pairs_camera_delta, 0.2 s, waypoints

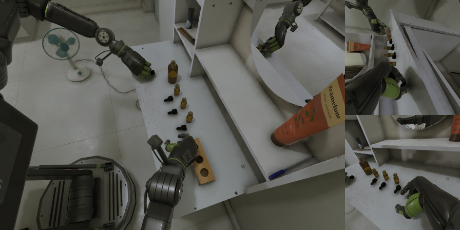R 7 83 580, -34 -13 93, 89 -38 27, 17, tips 15 24 124, 15 69 125, 6 43 74, -10 40 66, -22 39 60. L -114 -192 782, 56 12 82, -48 -76 44, 1, tips 15 -35 124, 16 -59 125, 6 -44 73, -10 -40 65, -21 -39 59. Base. Camera 594, 4 -51 -86

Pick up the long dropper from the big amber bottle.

R: thumb thumb_x=+0 thumb_y=+0 thumb_z=+0 index index_x=+0 index_y=+0 index_z=+0 middle middle_x=+0 middle_y=+0 middle_z=+1 ring ring_x=+0 ring_y=+0 ring_z=+0 little little_x=+1 little_y=+1 little_z=+0 | L: position x=+2 y=-3 z=-4 rotation rx=+0.1 ry=-0.2 rz=-0.5 grip=-1 thumb thumb_x=+0 thumb_y=-2 thumb_z=+1 index index_x=+0 index_y=+1 index_z=+0 middle middle_x=+0 middle_y=+0 middle_z=+0 ring ring_x=+0 ring_y=+0 ring_z=+0 little little_x=+0 little_y=+0 little_z=+0 | base forward=+0 left=+0 turn_left=+0.0
